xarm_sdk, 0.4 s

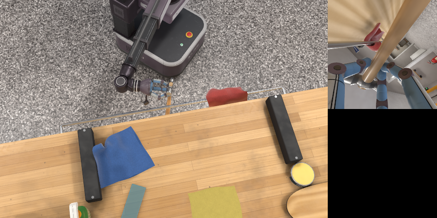R 429 -575 738, 89 46 3, -44 87 -23, 12, tips 0 -32 145, 5 1 147, -5 1 147. Camera 799 -1259 2419, -18 32 -93, 83 56 3
arm.set_servo_cartesian([428.8, -574.9, 737.6, -83.0, 76.6, -55.8])
arm.set_gripper_position(71)
arm.move_thumb(0.0, -32.2, 145.2)
arm.move_index(4.9, 0.9, 146.8)
arm.move_middle(-4.6, 1.2, 146.8)

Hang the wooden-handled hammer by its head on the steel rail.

arm.set_servo_cartesian([428.8, -574.9, 731.0, -81.0, 76.3, -53.8])
arm.set_gripper_position(205)
arm.move_thumb(0.0, -6.7, 133.5)
arm.move_index(-30.1, -16.8, 114.3)
arm.move_middle(29.5, -17.3, 113.5)
